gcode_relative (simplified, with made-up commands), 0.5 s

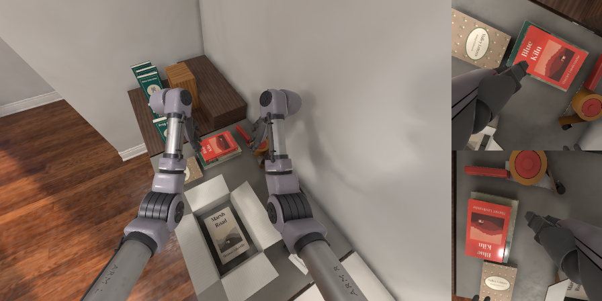R 649 -54 296, 0 92 -40, 0 -40 -92, 29, tips 56 104 75, 30 143 97, 5 153 101, -20 145 97, -44 120 88. L 650 53 297, -1 -91 -41, -1 -41 91, 30, tips 56 -104 74, 30 -143 97, 5 -153 102, -20 -144 98, -44 -123 85. Base. Head 0 58. Camera 229 -1 837, 53 0 -85, 0 -100 0

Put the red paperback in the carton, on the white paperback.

T1 G91 G1 X0.0 Y0.0 Z0.0 A0.0 B0.0 C0.0 S29.3
T2 G91 G1 X0.0 Y0.0 Z0.0 A0.0 B0.0 C0.0 S29.2
M100 (base) 77.3 -105.0 14.5
